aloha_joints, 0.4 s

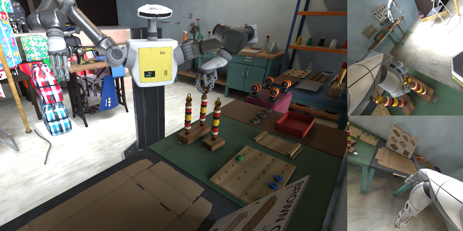R joints 29 147 -46 117 -33 34 162, 424 -473 1079, 0 0 -100, 100 0 0, 104, tips 9 -10 133, 25 112 135, 7 113 135, -11 113 131. L joints 97 59 -75 99 128 -63 -36, 614 86 1013, 0 0 -100, 6 100 0, 17, tips 16 -34 134, 26 -67 135, 7 -66 135, -11 -46 60. Torso joints 586. Base. Camera 1362 -345 1305, -84 32 -44, 35 94 1
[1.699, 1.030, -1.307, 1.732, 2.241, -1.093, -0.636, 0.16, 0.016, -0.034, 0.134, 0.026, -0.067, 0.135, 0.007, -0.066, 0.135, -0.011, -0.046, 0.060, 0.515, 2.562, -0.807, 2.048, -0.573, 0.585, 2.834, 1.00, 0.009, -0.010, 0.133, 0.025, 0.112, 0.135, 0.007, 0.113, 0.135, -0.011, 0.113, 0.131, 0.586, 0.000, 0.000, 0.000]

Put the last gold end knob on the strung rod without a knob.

[1.693, 1.027, -1.309, 1.734, 2.236, -1.087, -0.636, 0.02, 0.014, -0.044, 0.131, 0.025, -0.061, 0.133, 0.007, -0.062, 0.133, -0.011, -0.045, 0.061, 0.514, 2.562, -0.806, 2.047, -0.573, 0.585, 2.834, 1.00, 0.009, -0.010, 0.133, 0.025, 0.112, 0.135, 0.007, 0.113, 0.135, -0.011, 0.113, 0.131, 0.586, 0.000, 0.000, 0.000]
